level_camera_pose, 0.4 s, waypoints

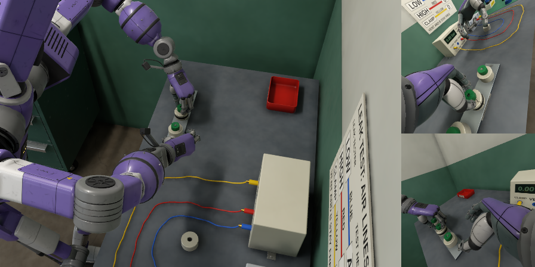R -68 1002 815, -19 64 74, 97 0 25, 57, tips 15 11 124, 24 83 126, 6 83 125, -10 40 67. L -66 1077 1013, 0 100 -1, -62 1 79, 22, tips 16 -26 124, 24 -64 126, 6 -64 126, -10 -43 56. Base. Camera 1937, 0 77 64, 100 0 0
R483751454481564574597500525057t500500500i500500500m500500500r500500500 L484769503500600499438501579022t500500500i500500500m500500500r500500500 B500500500

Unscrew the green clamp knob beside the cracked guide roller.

R483751454481564574597500525058 L484769503500600500485500599029t499503500i500496500m500496500
